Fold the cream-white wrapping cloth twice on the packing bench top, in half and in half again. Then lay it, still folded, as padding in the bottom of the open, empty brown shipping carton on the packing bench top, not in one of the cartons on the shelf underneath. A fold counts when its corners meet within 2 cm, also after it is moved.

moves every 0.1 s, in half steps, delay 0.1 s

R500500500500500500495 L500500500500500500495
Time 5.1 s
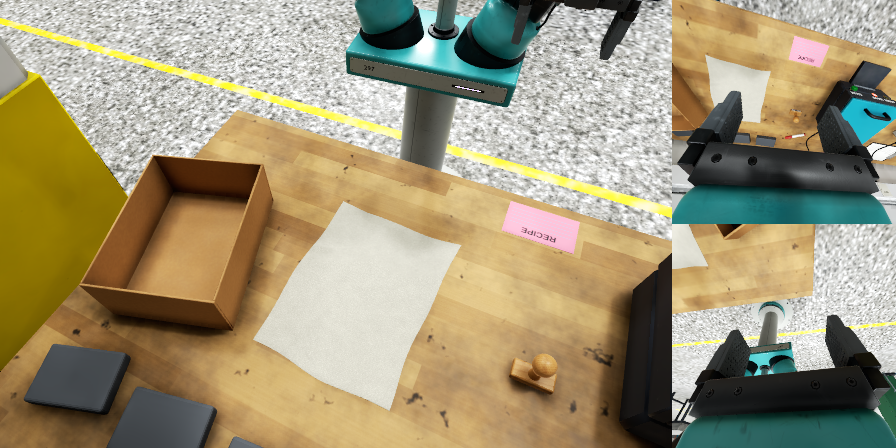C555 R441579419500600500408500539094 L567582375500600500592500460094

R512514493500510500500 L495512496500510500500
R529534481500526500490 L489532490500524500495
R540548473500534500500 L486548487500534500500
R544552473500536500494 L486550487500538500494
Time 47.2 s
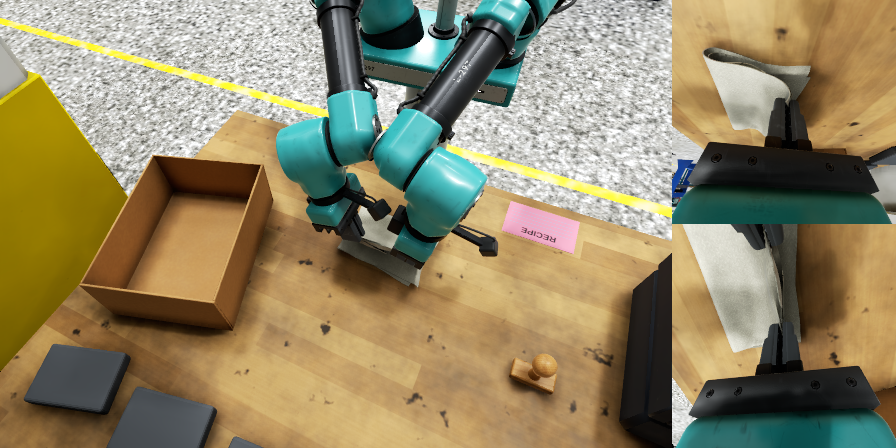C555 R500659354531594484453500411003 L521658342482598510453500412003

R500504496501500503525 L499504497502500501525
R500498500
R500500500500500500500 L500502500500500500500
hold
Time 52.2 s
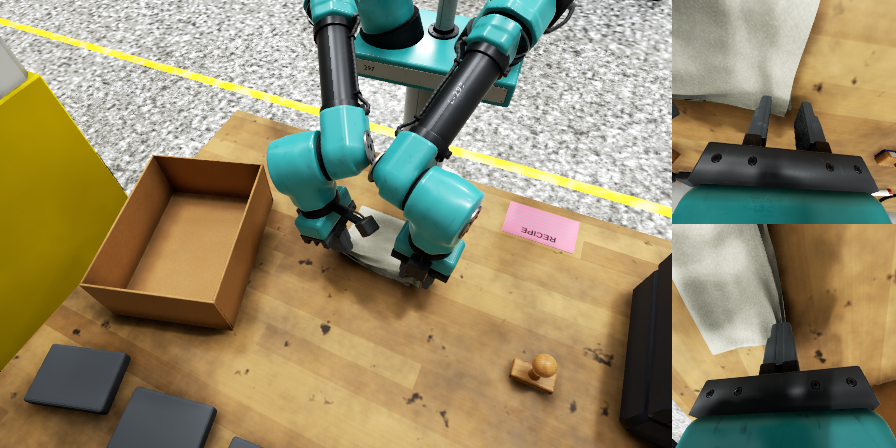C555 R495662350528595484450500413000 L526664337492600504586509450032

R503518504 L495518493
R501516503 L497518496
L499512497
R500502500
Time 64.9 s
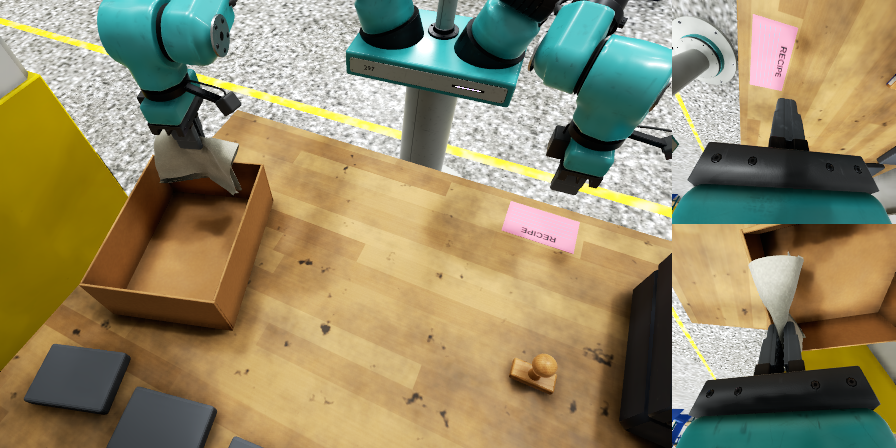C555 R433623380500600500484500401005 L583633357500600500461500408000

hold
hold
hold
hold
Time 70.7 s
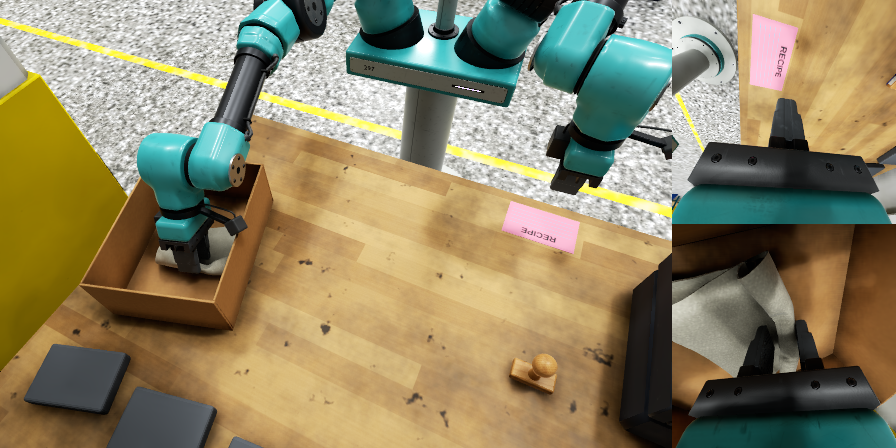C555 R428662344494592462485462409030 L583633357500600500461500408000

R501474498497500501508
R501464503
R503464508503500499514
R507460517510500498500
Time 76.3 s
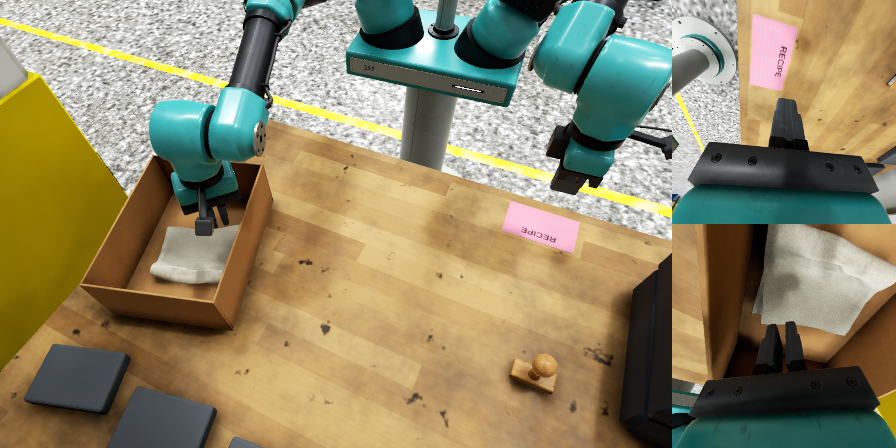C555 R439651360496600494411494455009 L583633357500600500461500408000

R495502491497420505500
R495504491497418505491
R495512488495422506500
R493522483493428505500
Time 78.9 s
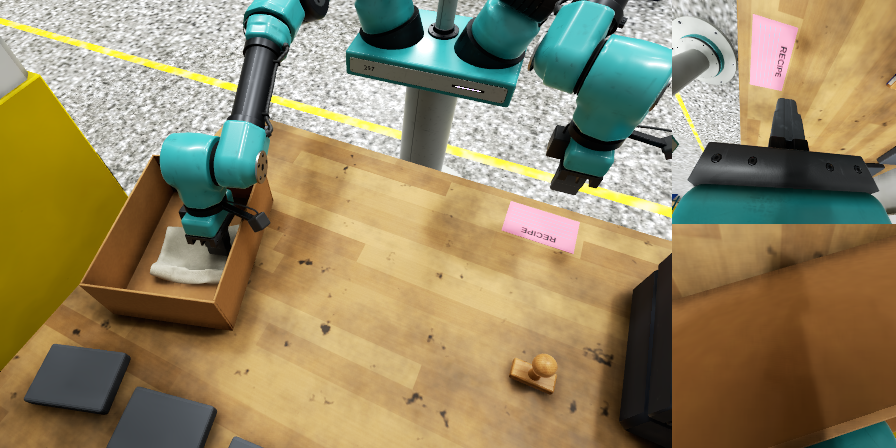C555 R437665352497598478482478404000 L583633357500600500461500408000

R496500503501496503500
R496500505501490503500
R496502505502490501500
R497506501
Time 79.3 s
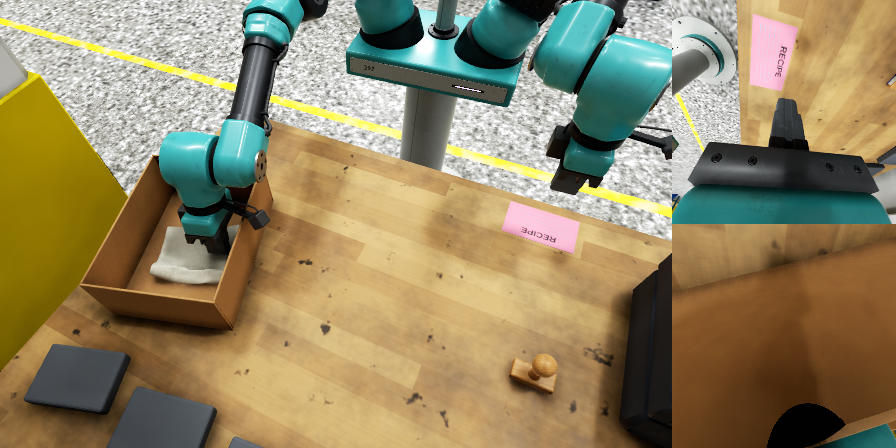C555 R437665353496598478486478403000 L583633357500600500461500408000

R499506497497500501500
R501502494496504500500
R504500493496506498500
R504502493496506498500
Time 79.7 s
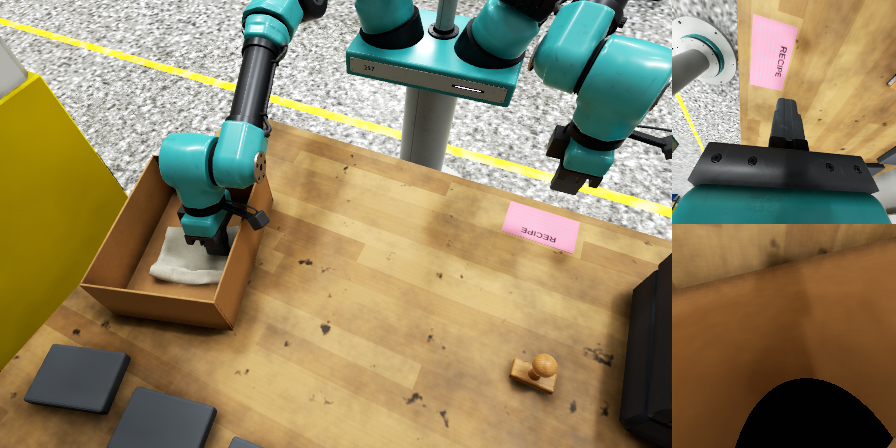C555 R437665352496597477486477404000 L583633357500600500461500408000

R502500496
hold
hold
hold
R500494500
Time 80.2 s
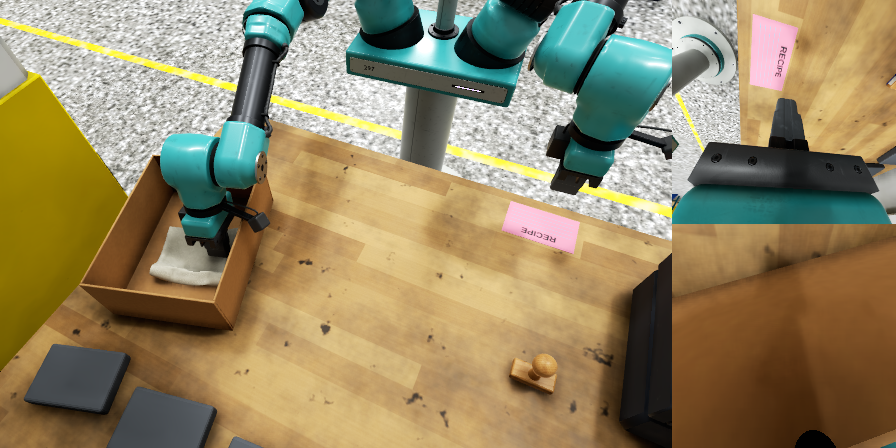C555 R437665351496597476483476404000 L583633357500600500461500408000

R499486502502500501500
R501478512509498500500
R503480526514498498500
R504492533519498498500
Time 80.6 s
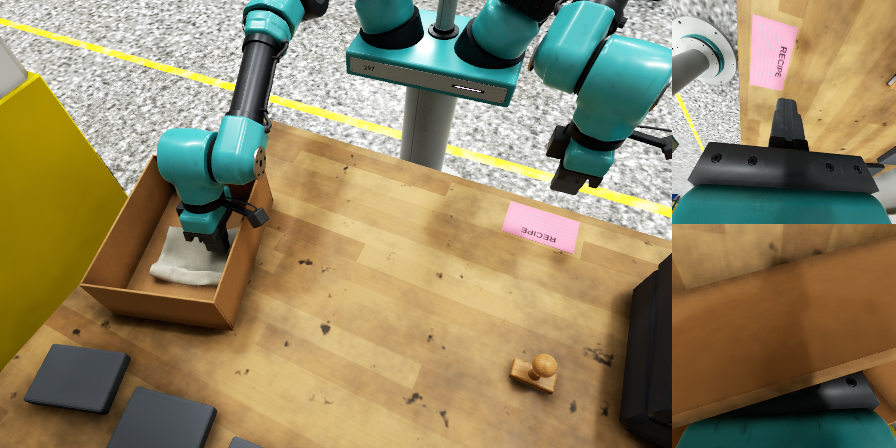C555 R437662353497598480484480403000 L583633357500600500461500408000

R504506533520500496500
R505516522514500498500
R502518510507500499500
R501516503
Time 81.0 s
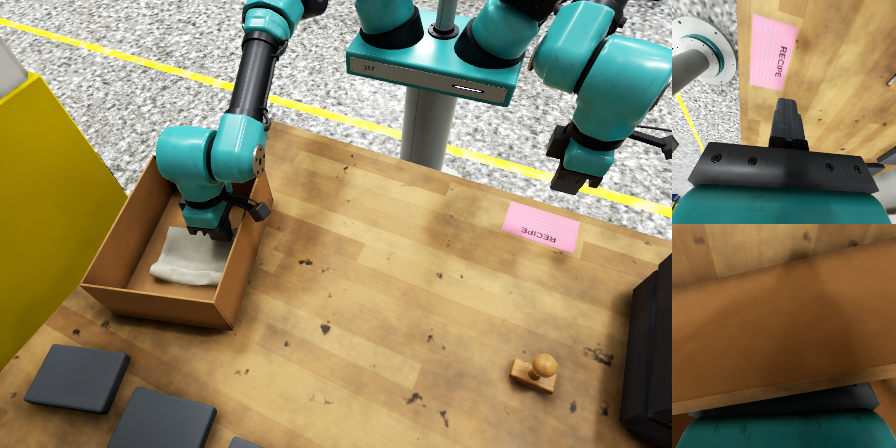C555 R438663359498600491484491402000 L583633357500600500461500408000

R500512500
hold
hold
R500500500
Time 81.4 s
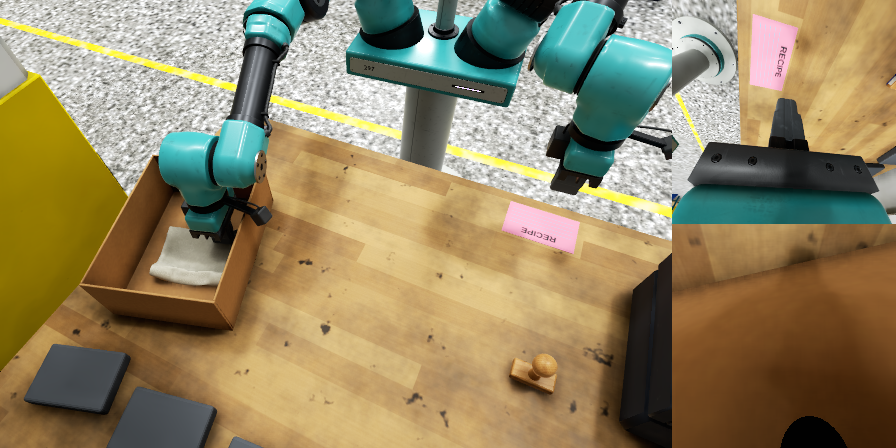C555 R438665359499600492484492402000 L583633357500600500461500408000

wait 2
R500492500
R502482501
R508480506503500495500
R516486512506500492500
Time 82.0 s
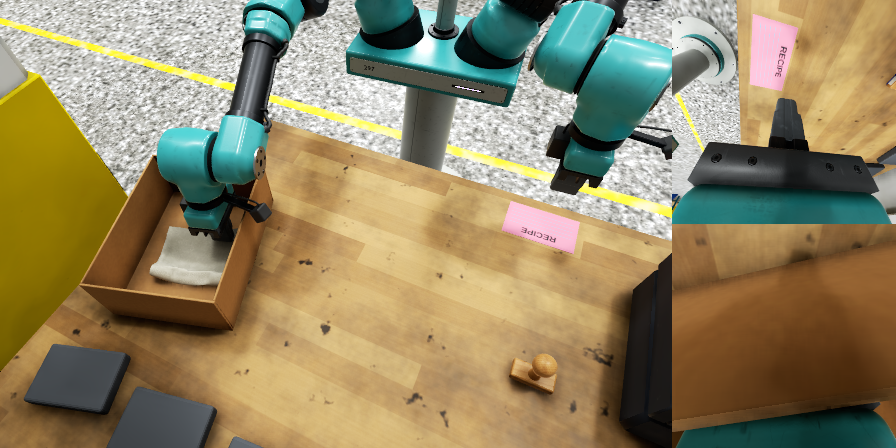C555 R438663359499600492484492402000 L583633357500600500461500408000

R515496510506500492500
R513506506504500493500
R505516503
R502514501
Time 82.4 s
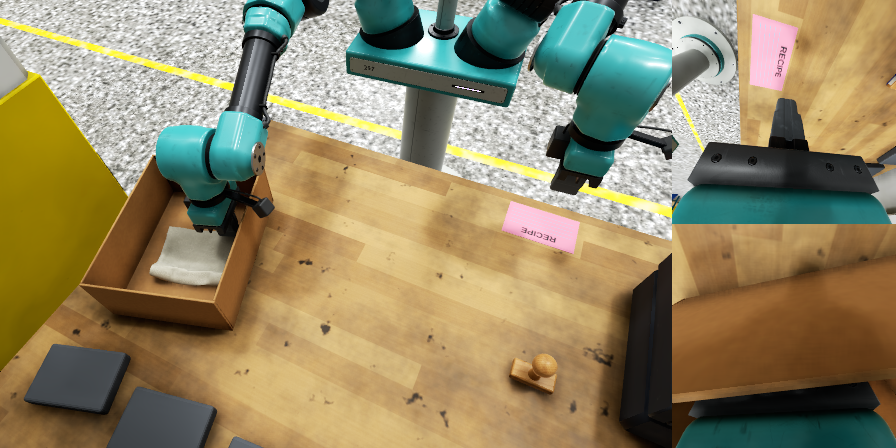C555 R441663361505600495484496401000 L583633357500600500461500408000

R499512502
R497510501
hold
hold
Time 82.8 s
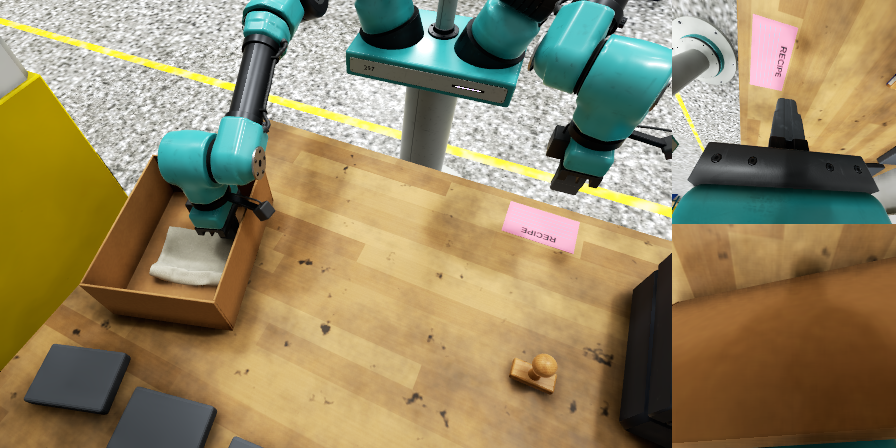C555 R441666361505600496484496401000 L583633357500600500461500408000

R500500500
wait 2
R500494500
R497484501502500501500
R494472504503504504500
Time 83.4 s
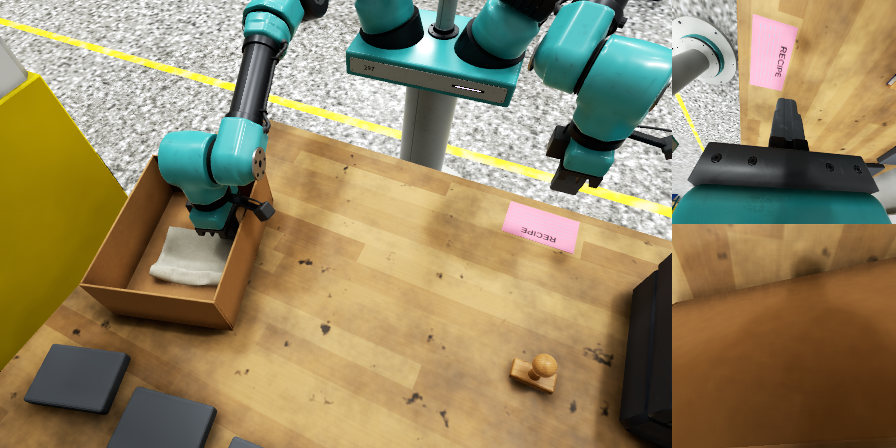C555 R441665361505600495484496401000 L583633357500600500461500408000

R491466505504510506510
R490460506504520506506
R489460508505532504510
R492462507504554502500
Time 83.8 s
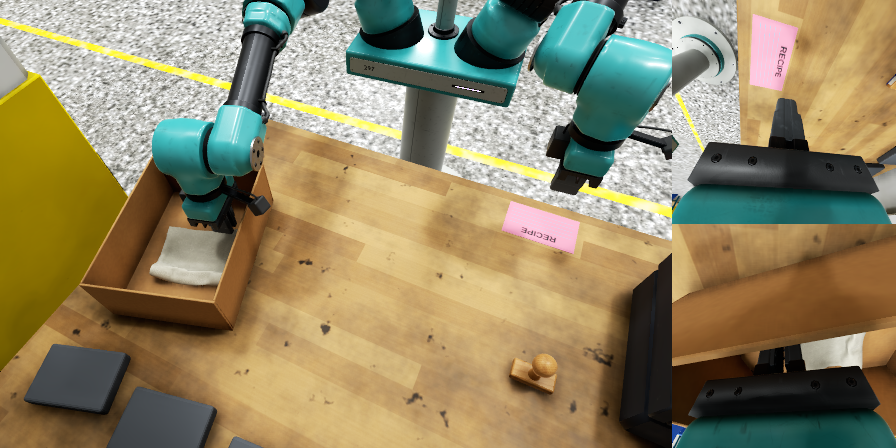C555 R440658362501600498476498403006 L583633357500600500461500408000

R496472507502576501513
R501478507502584501500
R504482506503588499504
R505490504503588499500
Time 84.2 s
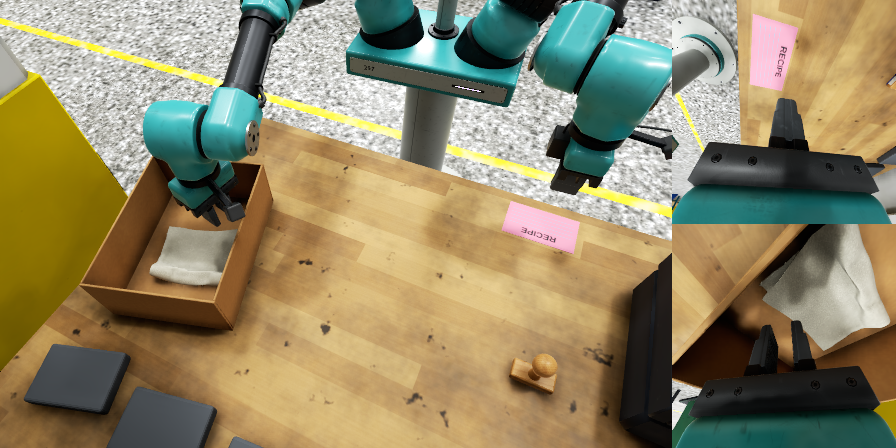C555 R439651364499600499432499427020 L583633357500600500461500408000

R505496504500588500504
R505500503500586500500
R505500503502588501504
R507504504503588499500
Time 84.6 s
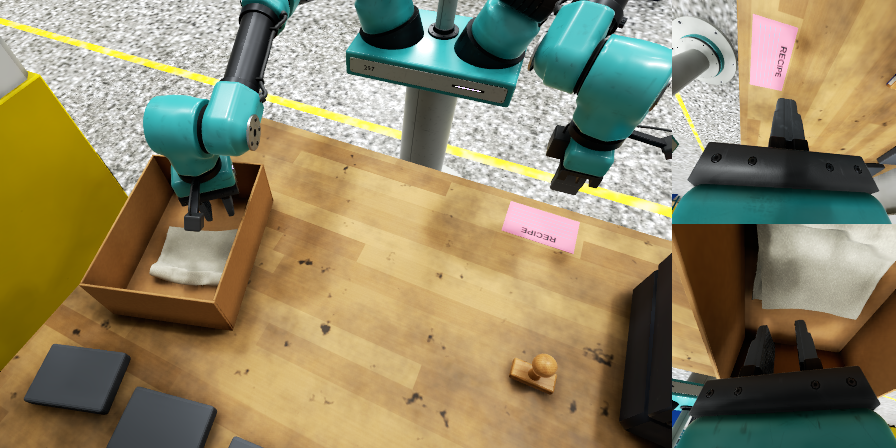C555 R440650365500600500401500483028 L583633357500600500461500408000

R507504504500586500504
R505504503500588500500
R507502504502580501500
R504502502502550501500
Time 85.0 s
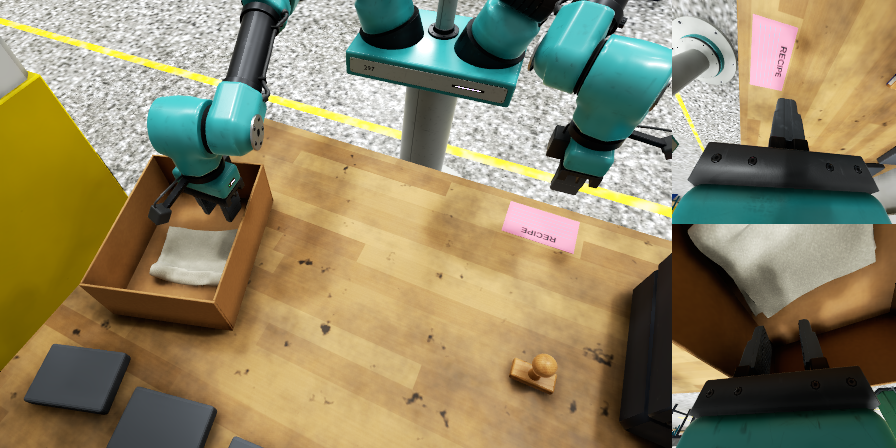C555 R441651365501600501412500547036 L583633357500600500461500408000

R502500501500518500500
hold
hold
R482502487492526498491
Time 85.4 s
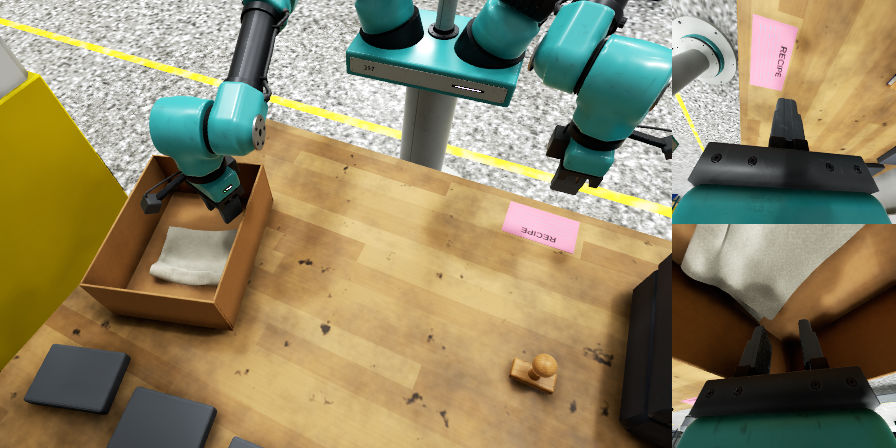C555 R441651366501600501425500566036 L583633357500600500461500408000

R464500474484554497482
R454502466479566497500
R454502466479568498484
R452504466479570498500
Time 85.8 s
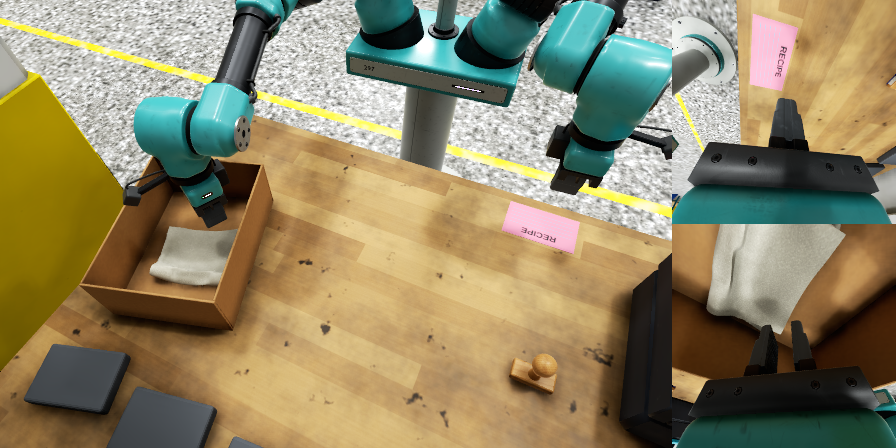C555 R435651361502600491449508586018 L583633357500600500461500408000

R454508462478568496497
R457522461472558493500
R458532462468544493495
R466538465471532495500
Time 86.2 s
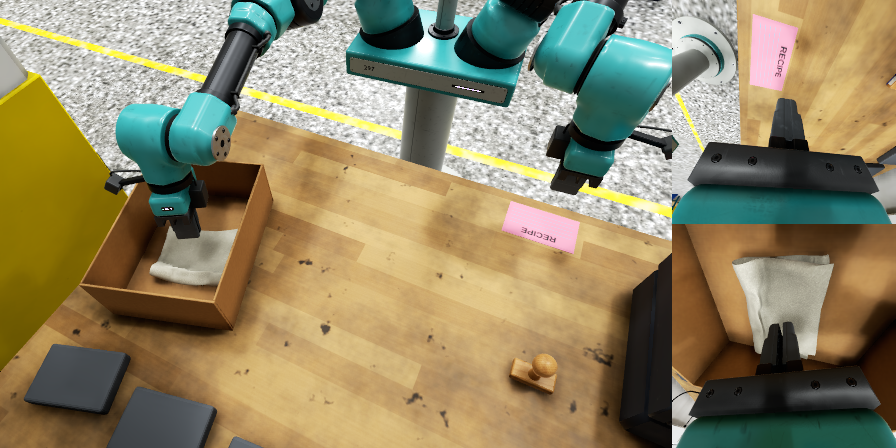C555 R426654353497597474496526597003 L583633357500600500461500408000

R474542472478524496500
R486542482486514497500
R497536492
R501524498499500502500
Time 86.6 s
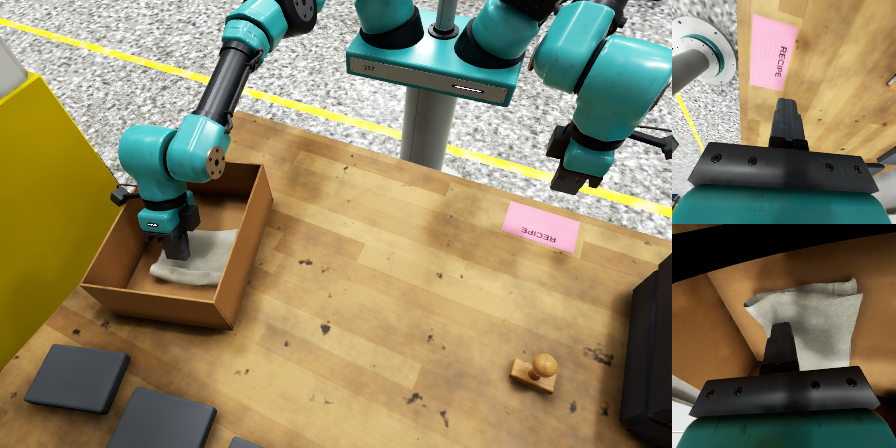C555 R420662347494591460515541590000 L583633357500600500461500408000

R498510499
R496502498497500501500
R495502497
R491502496496500500500
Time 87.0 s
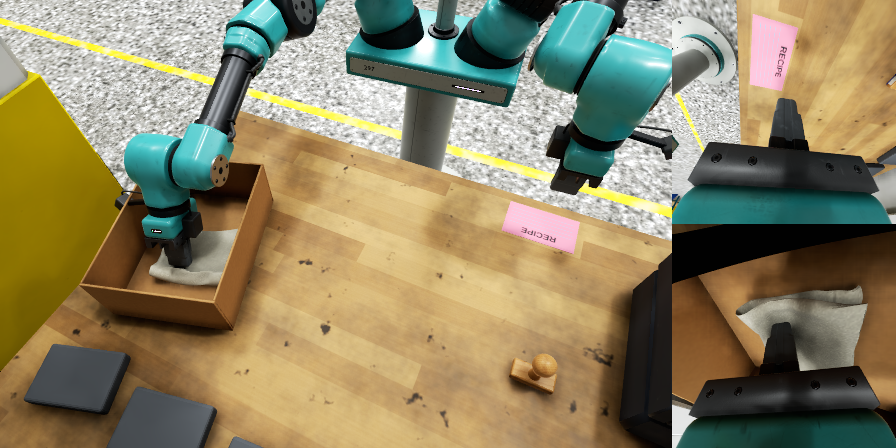C555 R420665347493591458515542590000 L583633357500600500461500408000

R490502493493498501500
R488502492492500503500
R488500492492500503500
R486502491491500500500
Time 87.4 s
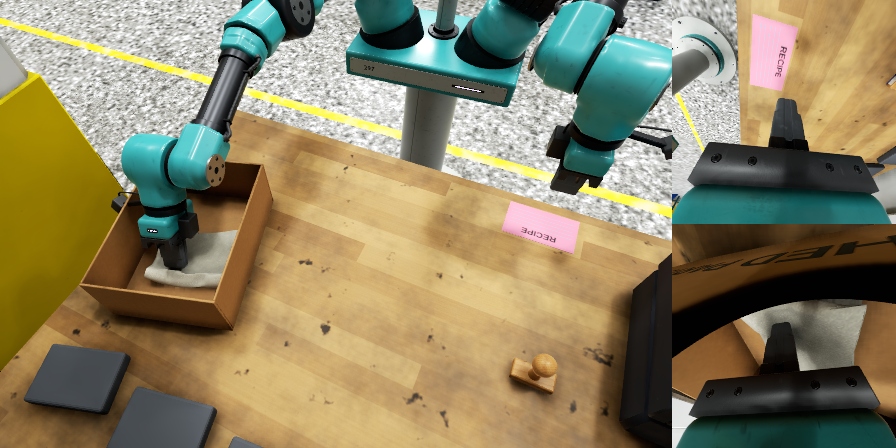C555 R418665345493589454514546588000 L583633357500600500461500408000

R486502491491500500500
R489502490493500501500
R489502490492500503500
R490500493492500503500
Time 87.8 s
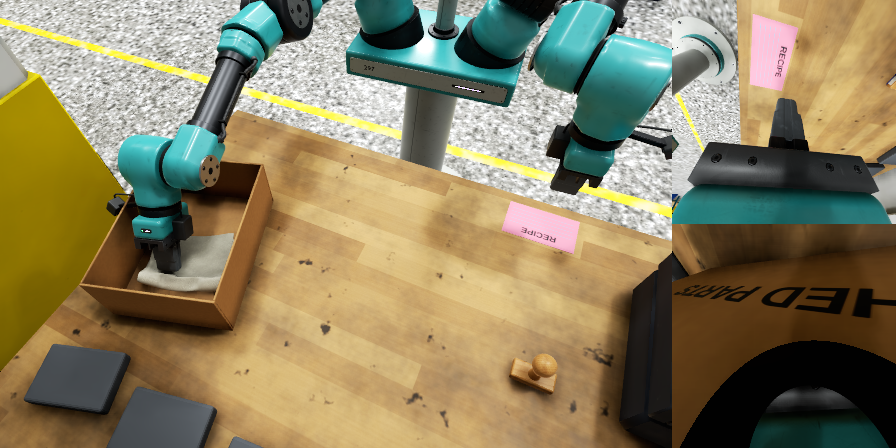C555 R415665344492586449514551585000 L583633357500600500461500408000

R491502496
R493502496497500501500
hold
hold
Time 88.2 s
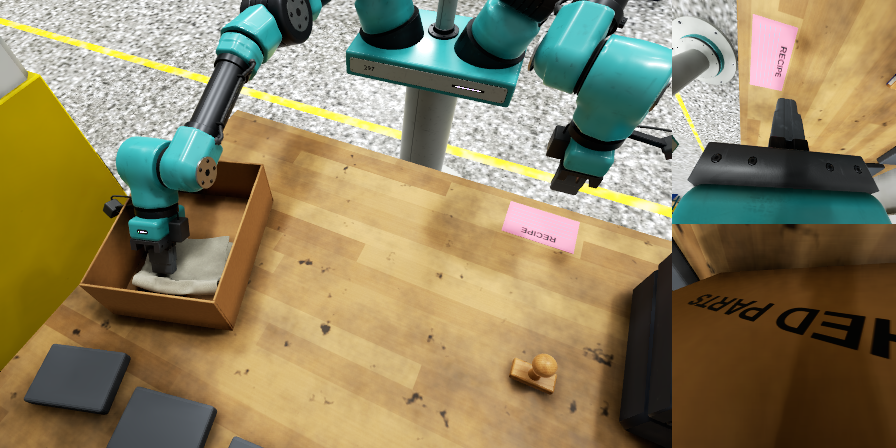C555 R413665342491584446513555583000 L583633357500600500461500408000

hold
R500494500
R502486501
R505474504506496501500
R511466510513492502500
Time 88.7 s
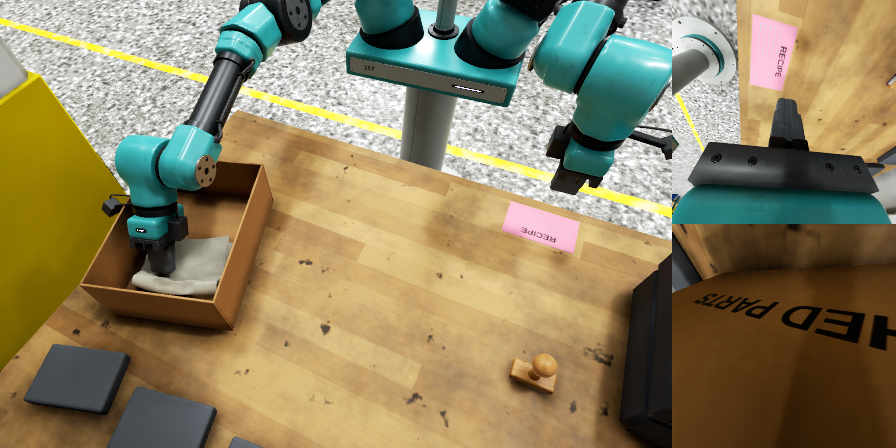C555 R413663342491583446513555582000 L583633357500600500461500408000

R520462514519486503500
R524460519522480506510
R537466525526468510500
R545472531529454514517
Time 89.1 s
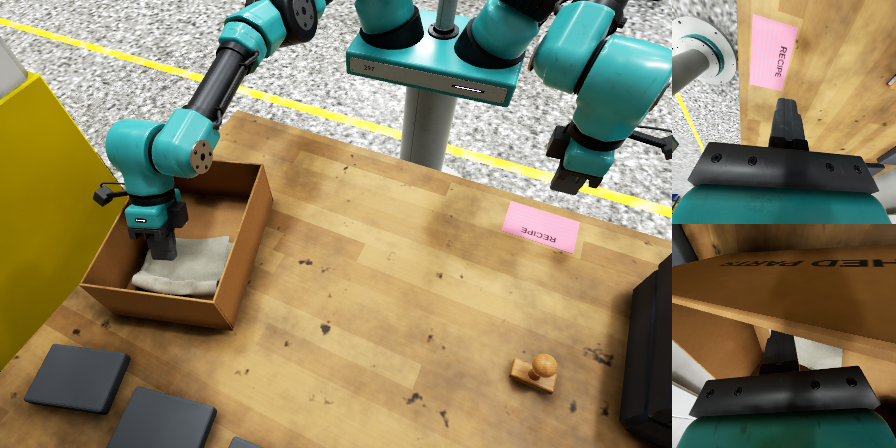C555 R417656345494589456503545589000 L583633357500600500461500408000

R554478535531444513500
R557480539533438514510
R557488539532434511500
R558498537532430507510
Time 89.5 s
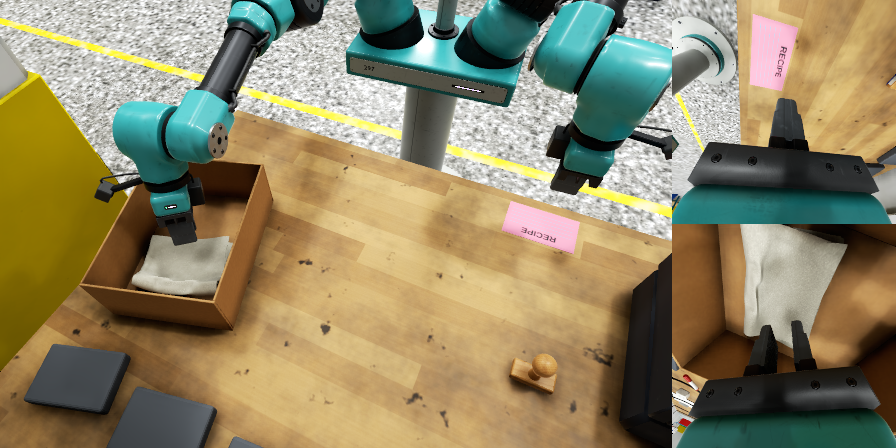C555 R427650353497597475463522590025 L583633357500600500461500408000

R552506539531430504500
R550508535530432503500
R530506521520458501500
R512504508
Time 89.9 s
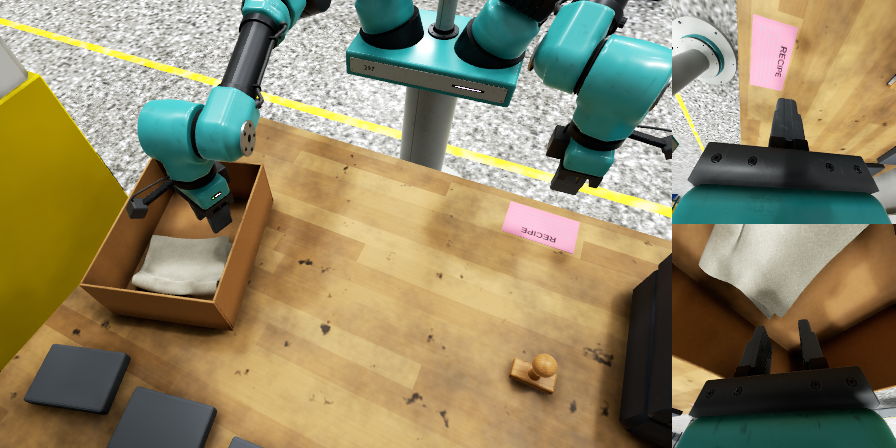C555 R439651361500600497422502563035 L583633357500600500461500408000

hold
R500500500500500500500
hold
R500500500500496500496
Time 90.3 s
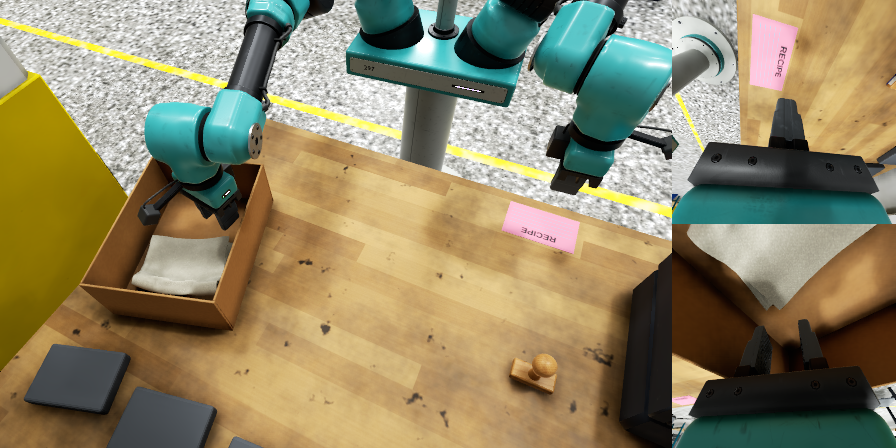C555 R440651362500600500418500557035 L583633357500600500461500408000

R500500500498474499500
R498498499496448498496
R498496499496436500500
R498496499496434500496
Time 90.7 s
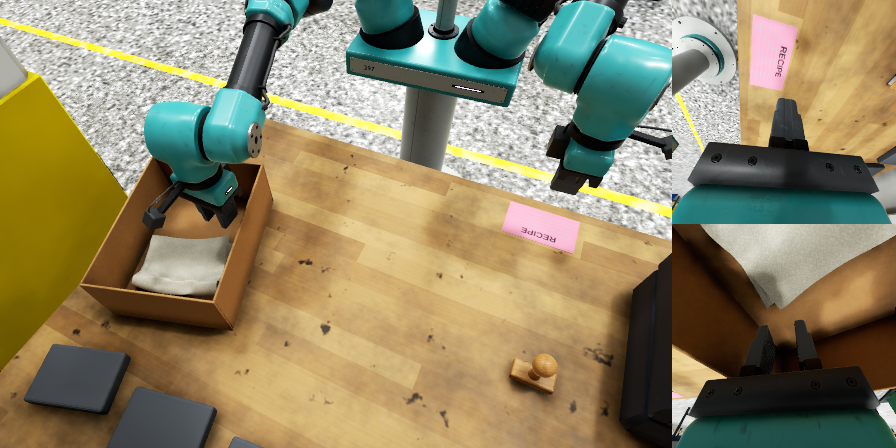C555 R440651362500600499408501540027 L583633357500600500461500408000

R498496499496436500500
R498498499496436500496
R498498499496434498500
R498498499496434498495
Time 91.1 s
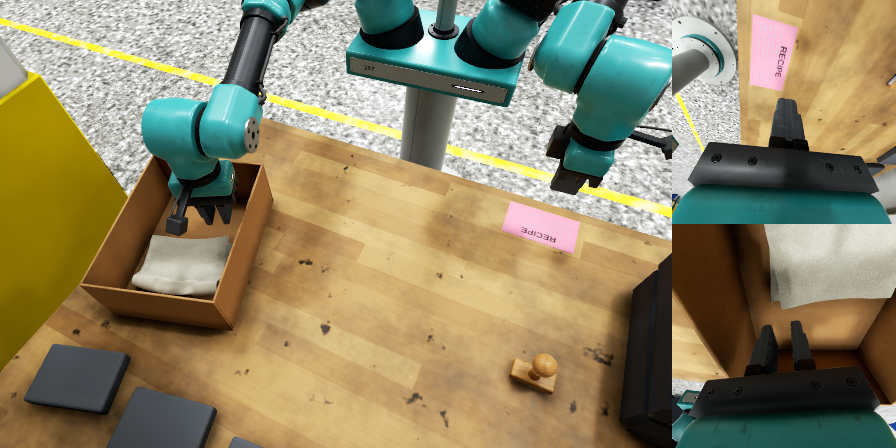C555 R440650361501600496400501493019 L583633357500600500461500408000

R498500499494436499500
R500498500494436499496
R500502500494436495500
R504502500489438490497
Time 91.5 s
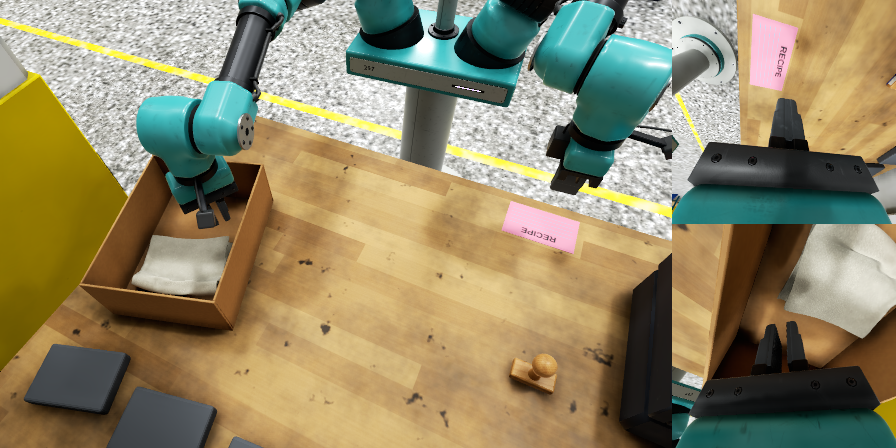C555 R440650361505600494416501446010 L583633357500600500461500408000

R508510502485442481500
R514514503481444471495
R516518503481446466500
R518516504480452468500
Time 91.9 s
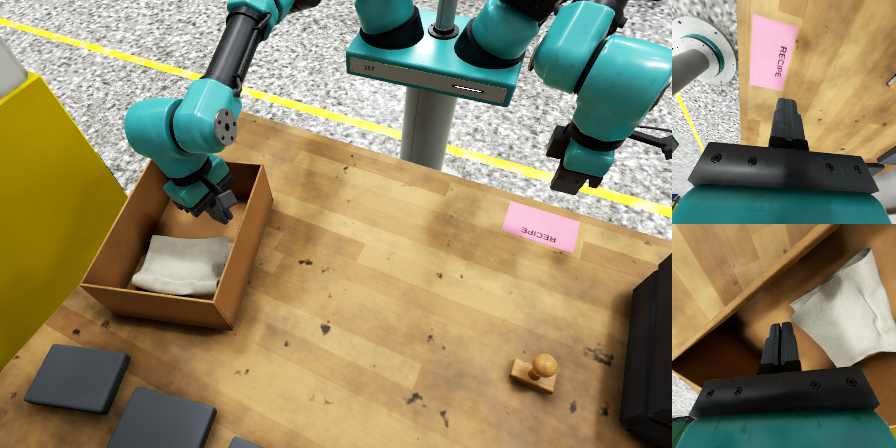C555 R441652362522597489448502415000 L583633357500600500461500408000

R520526505481470466500
R522532506484488463500
R521534508490498466500
R517528506492502471500
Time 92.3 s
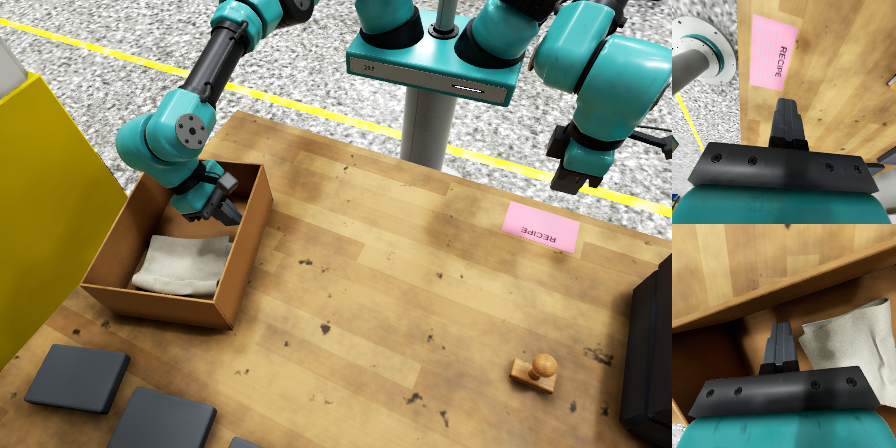C555 R446657363549586484470500405000 L583633357500600500461500408000

R510516503493502483500
R504506502
hold
hold
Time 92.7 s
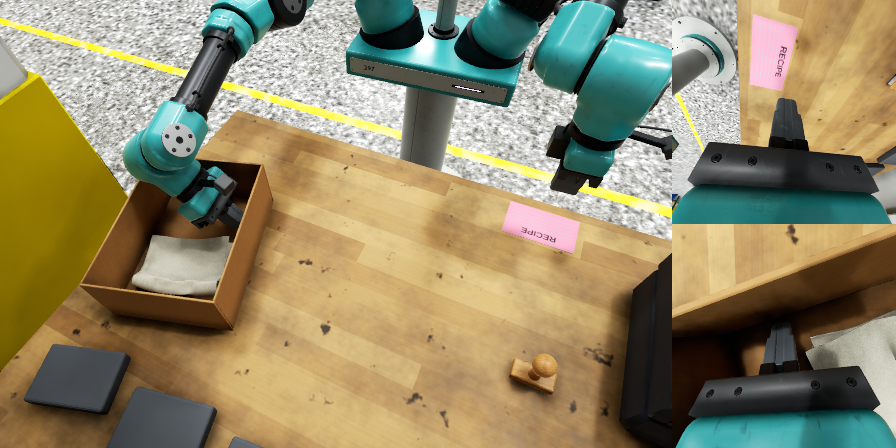C555 R448661363560578480469499405000 L583633357500600500461500408000

hold
hold
R492488498505498512500
R485474495508498524500
R481466493510498529500
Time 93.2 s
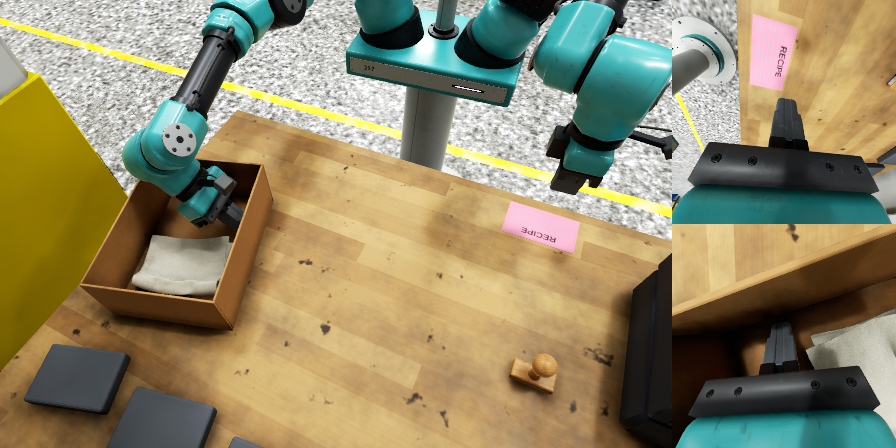C555 R447660364557580481469500405000 L583633357500600500461500408000

R476468495510496534516
R472472498509482540500
R466474501508468546533
R465484503508458548500
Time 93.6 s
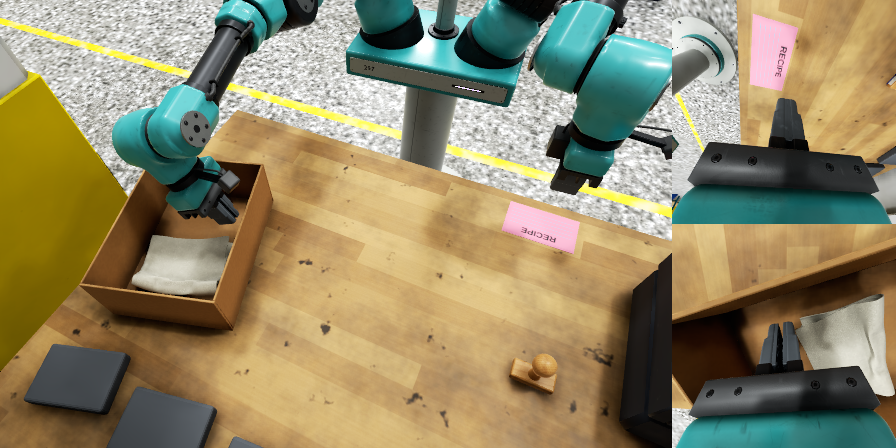C555 R442653363536593490475499403008 L583633357500600500461500408000

R470488503505452545531
R481496502502442532500
R488504503502434519527
R492508503501432512500
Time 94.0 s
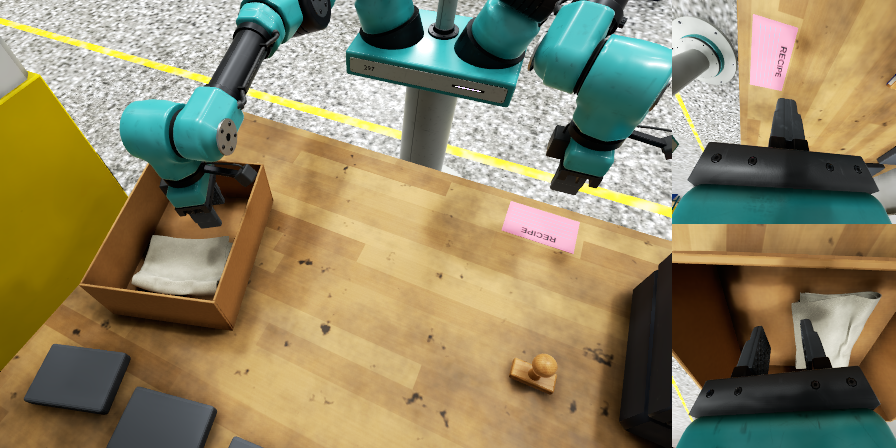C555 R436650363507600500511500401044 L583633357500600500461500408000

R496508503499432511524
R496508503499432511500
R497512501500434509520
R496514500500436509500
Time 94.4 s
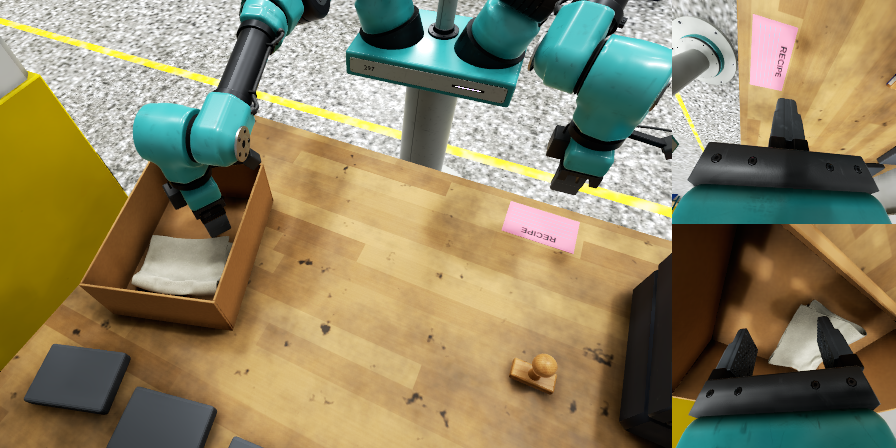C555 R435652364498600502559503419077 L583633357500600500461500408000

R496518500499438511508
R496530500501456512500
R496540498501474512500
R496530498501488507500
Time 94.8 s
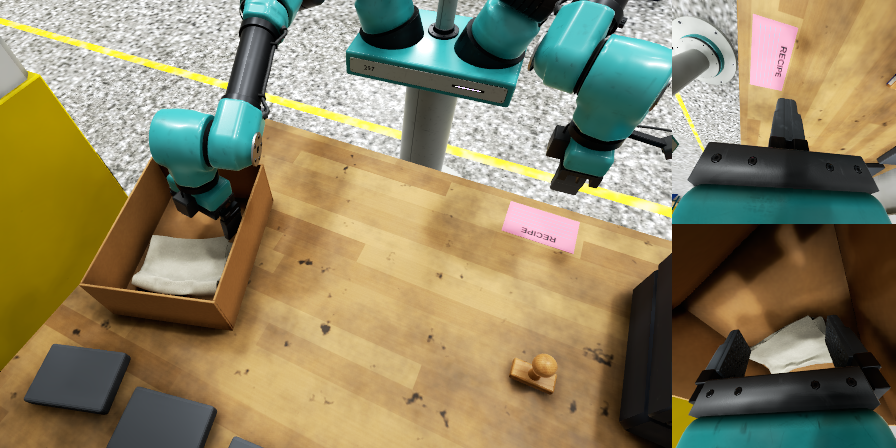C555 R434657364489599500587509451094 L583633357500600500461500408000

R498508499
hold
hold
R495506496500486500500
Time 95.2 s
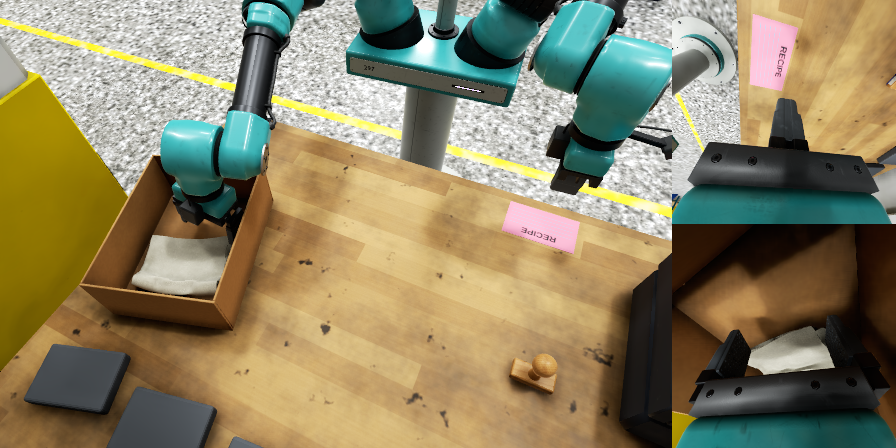C555 R434660364486599500589512456094 L583633357500600500461500408000

R491512491499476502500
R493516492499480502500
R498514495500490500500
R501512498
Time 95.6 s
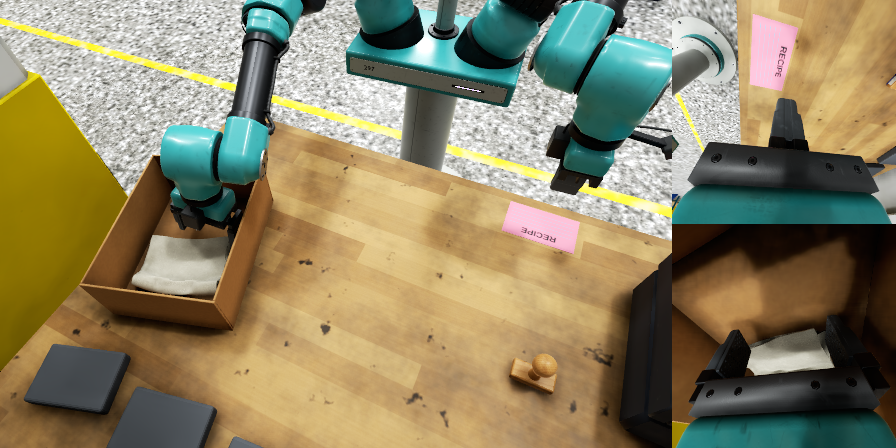C555 R432663362486599497594513468094 L583633357500600500461500408000

R500510500
R500506500
R500504500
hold
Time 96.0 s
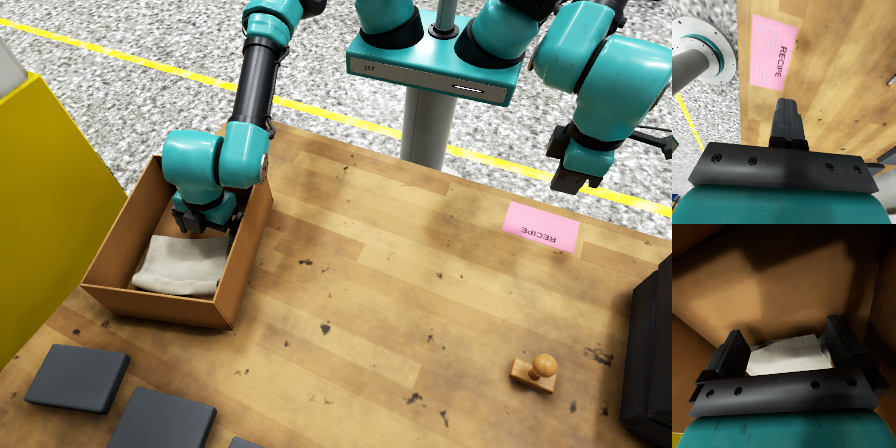C555 R432665362486599498594512468094 L583633357500600500461500408000

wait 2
R497502501
R496502500
R493500501501500503500
R493500501502500505500
R493498501503500508500
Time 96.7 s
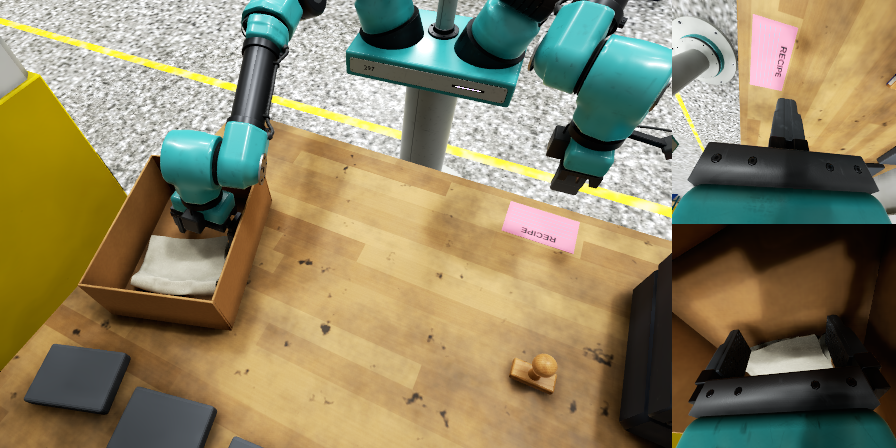C555 R431665362485599498594513468094 L583633357500600500461500408000

R493498501503500508500
R493498501502500510500
R495498502502500510500
R497500501
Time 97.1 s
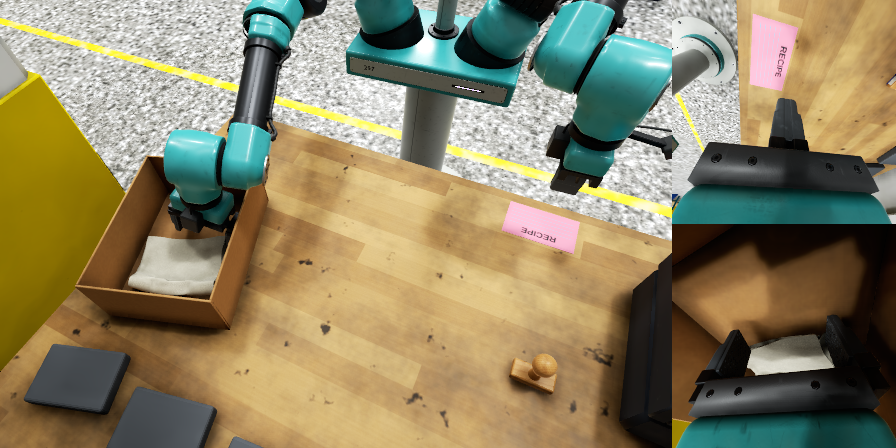C555 R430664362479598499593519468094 L583633357500600500461500408000

hold
hold
R498500499500500500500
R498500499499500497500
R500504500498500490500
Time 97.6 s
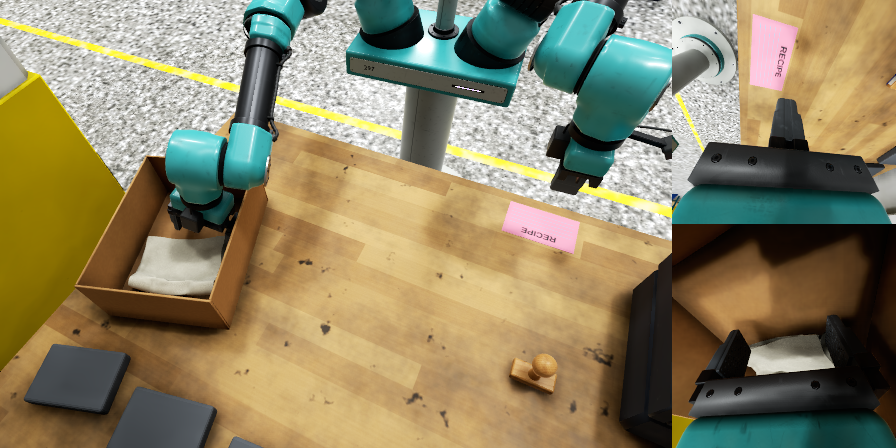C555 R430664362479598500593520468094 L583633357500600500461500408000

R500508500497498483500
R496506500497500488500
R493502501
R493498501501500503500
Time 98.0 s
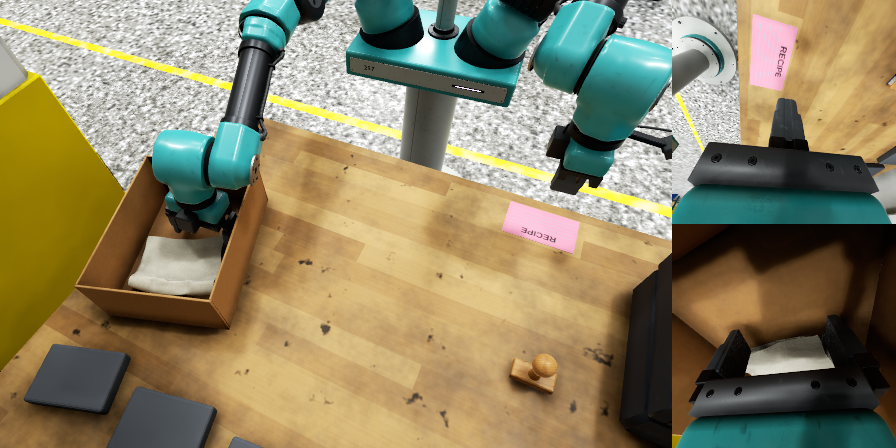C555 R429665362487599498594512468094 L583633357500600500461500408000

R493496501503500508500
R495494502503500512500
R495492502505500513500
R497494501504502511500
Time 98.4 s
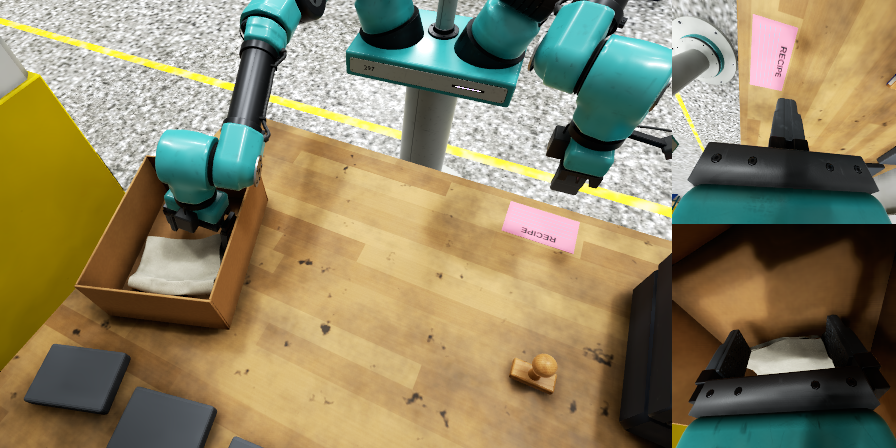C555 R428664363481598500593518469094 L583633357500600500461500408000

hold
hold
hold
R497496501503500508500
